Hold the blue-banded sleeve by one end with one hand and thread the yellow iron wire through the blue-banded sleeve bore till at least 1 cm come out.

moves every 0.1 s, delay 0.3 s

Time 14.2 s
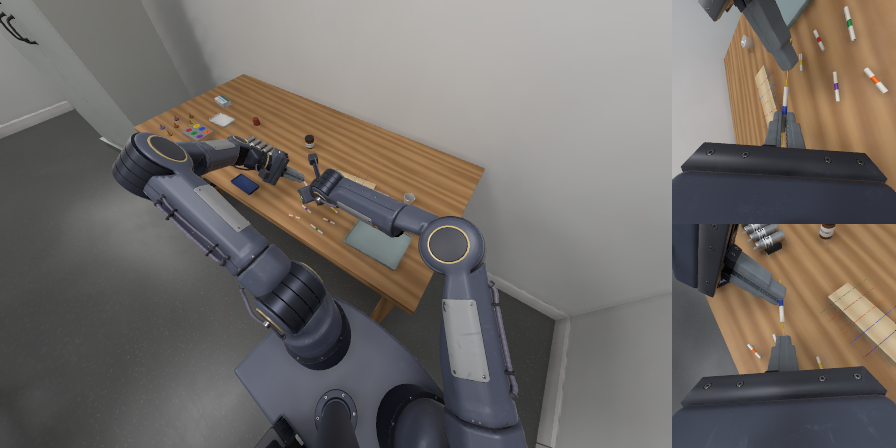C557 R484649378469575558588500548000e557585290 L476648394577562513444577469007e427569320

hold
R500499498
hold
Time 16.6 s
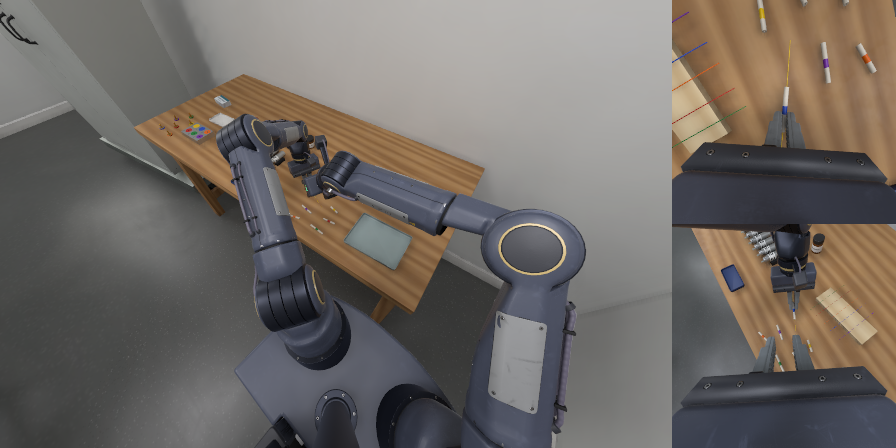C557 R492625364469575558588500548024e569565280 L480672403514597478412502453007e458577349

hold
hold
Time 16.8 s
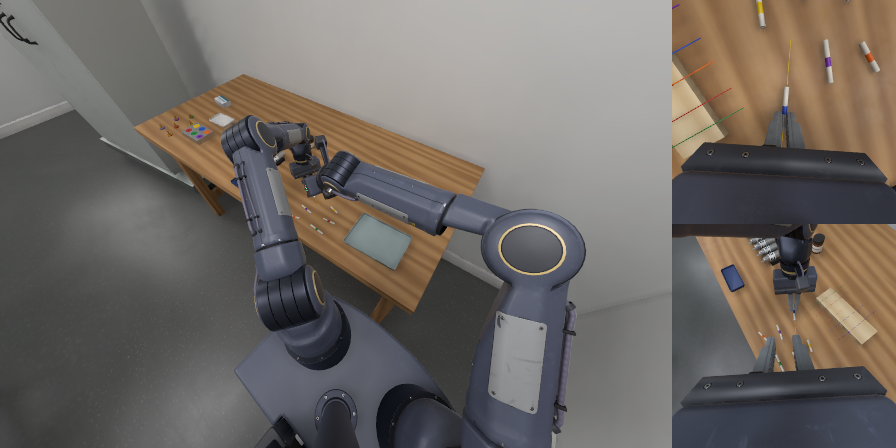C557 R492625364469575558588500548024e568565280 L480675403511597477412499453007e459578350

L500499499500500500520
hold
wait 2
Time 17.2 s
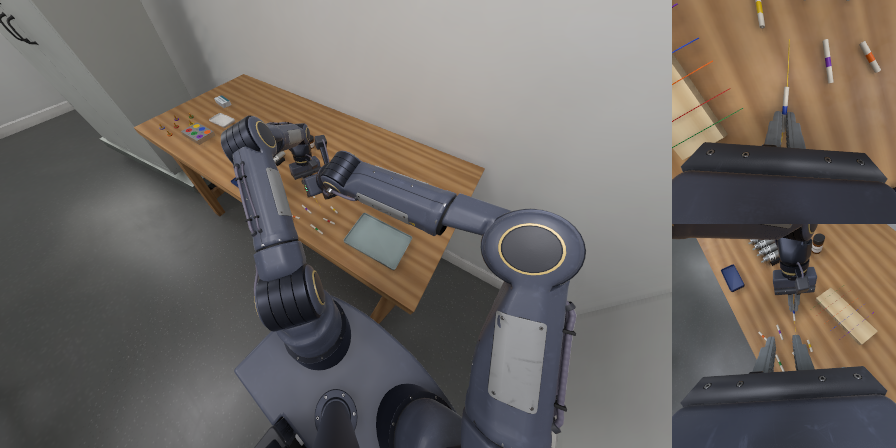C557 R492625364469575558588500548024e569566280 L480675403512597477412500453007e459578350

hold
hold
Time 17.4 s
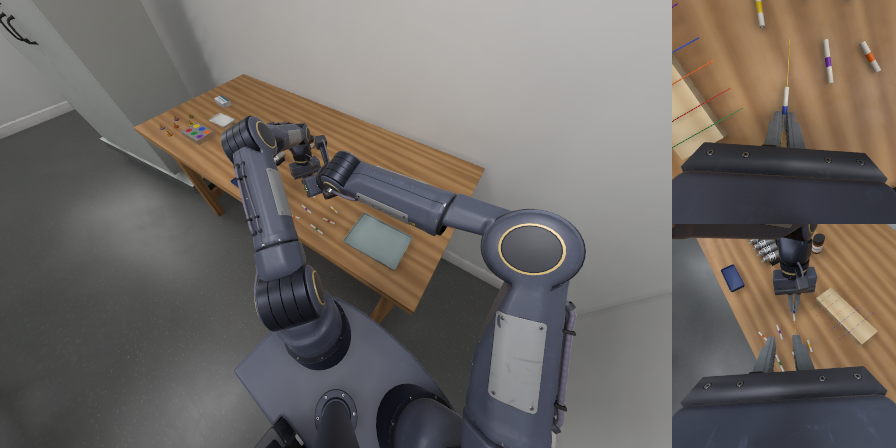C557 R492625364469575558588500548024e569566280 L480675404512597477412499453007e459578350

L500497499
L500490500
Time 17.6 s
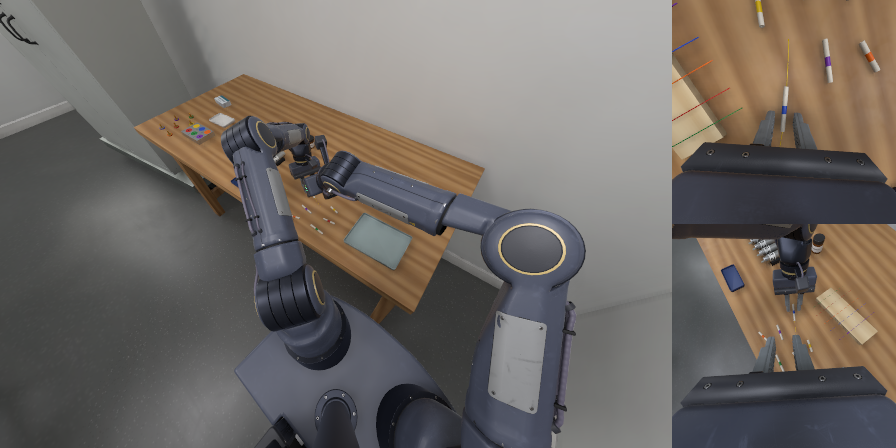C557 R492625364469575558588500548024e569566280 L480675404511597477412499453026e459578350

L499480502
L498468504
L496460505
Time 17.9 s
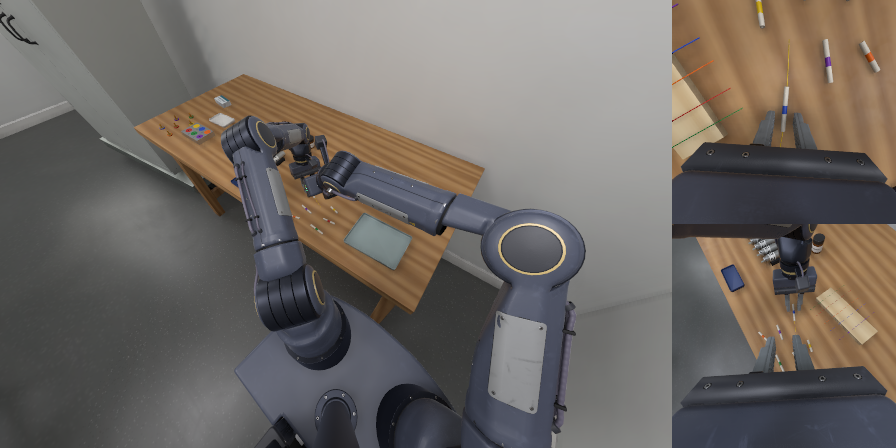C557 R492625364469575558588500548024e569566280 L480674404512597477412499453027e459578350

L495453507
L496455507
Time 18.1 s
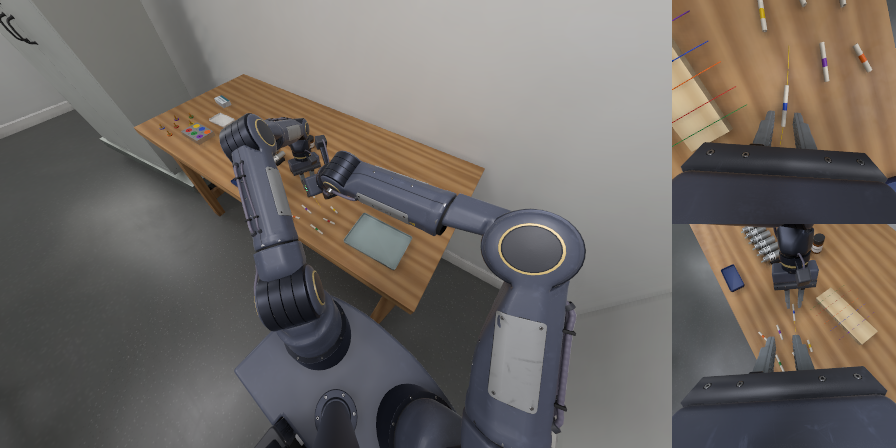C557 R492625364469575558588500548024e569566280 L480671404512597477412499453027e460577349

L497462506
L497475504
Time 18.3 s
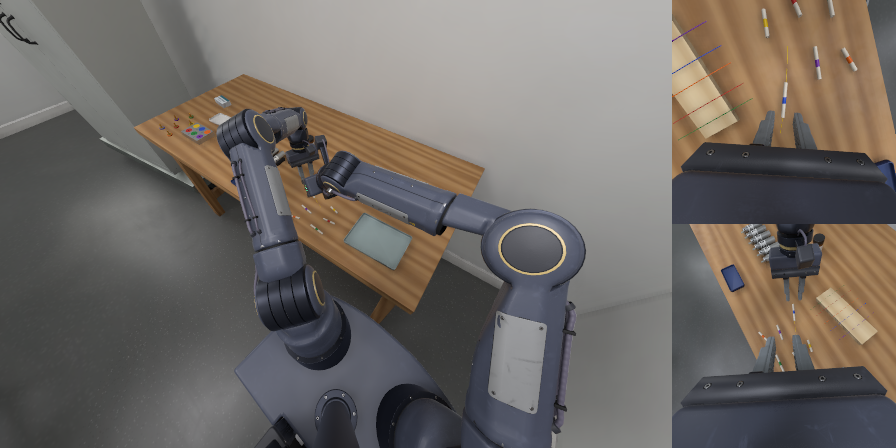C557 R492625364469575558588500548024e569566280 L478660406512597477412499453027e460573348

L499486501
hold
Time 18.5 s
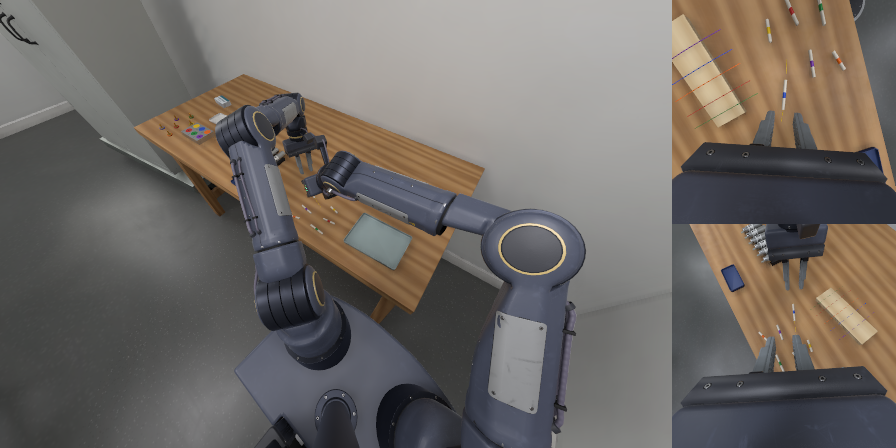C557 R492625364469575558588500548024e569566280 L478652408512597477412500453027e461571346

hold
hold
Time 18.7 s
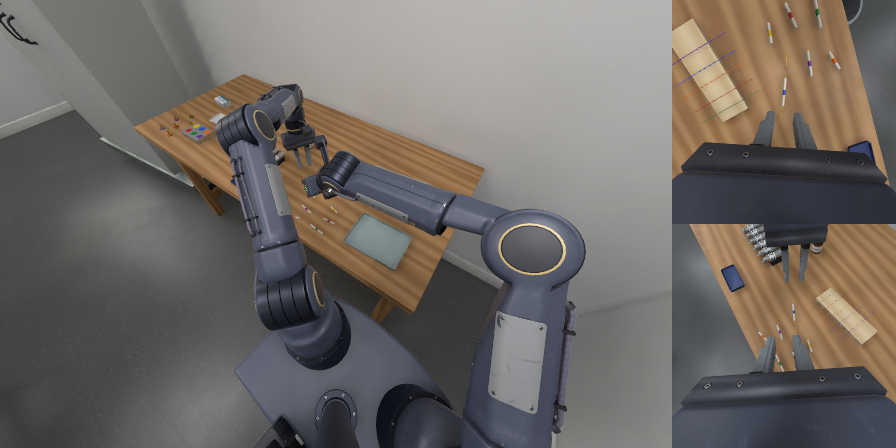C557 R492625364469575558588500548024e568566280 L477646409512597477412500453027e462570346

hold
hold
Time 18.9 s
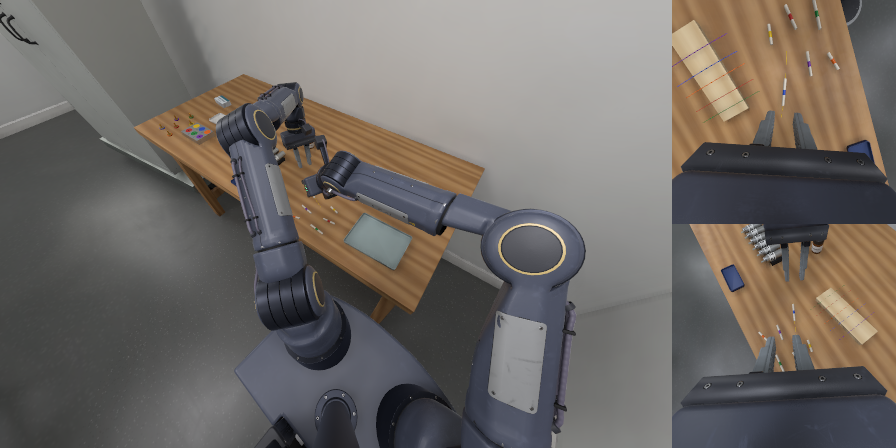C557 R492625364469575558588500548024e569566280 L477645409512597477412499453027e462570346

hold
L500499499
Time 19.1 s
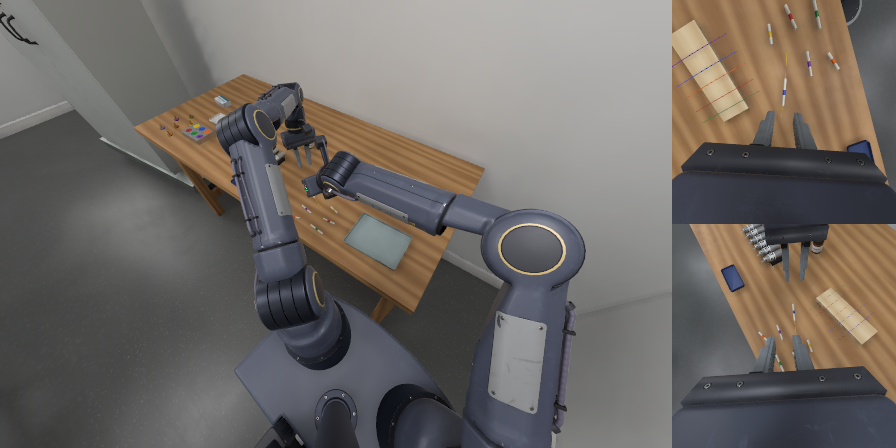C557 R492625364469575558588500548024e569566280 L477645409512597477412499453027e462570346

hold
hold
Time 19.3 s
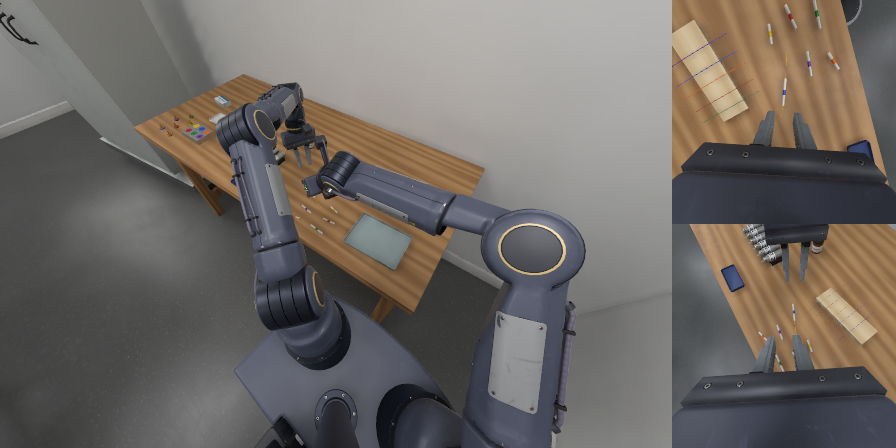C557 R492625364469575558588500548024e569566280 L477646409512597477412499453027e462570346

hold
hold
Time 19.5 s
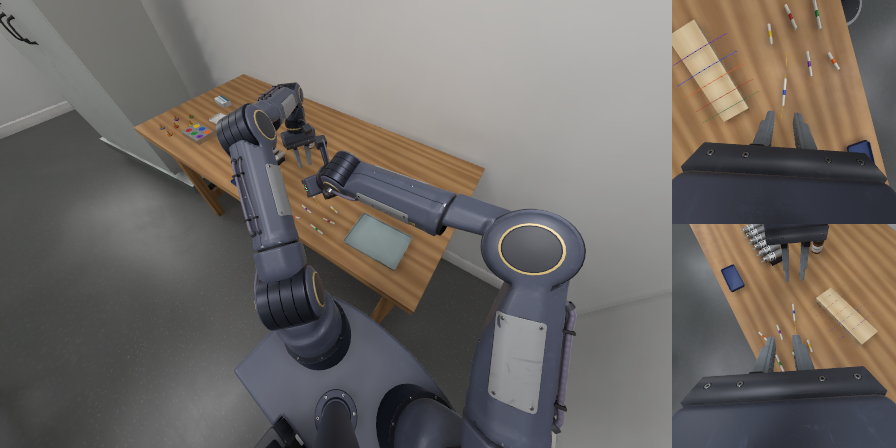C557 R492625364469575558588500548024e569566280 L477646409512597477412499453027e462570346

done
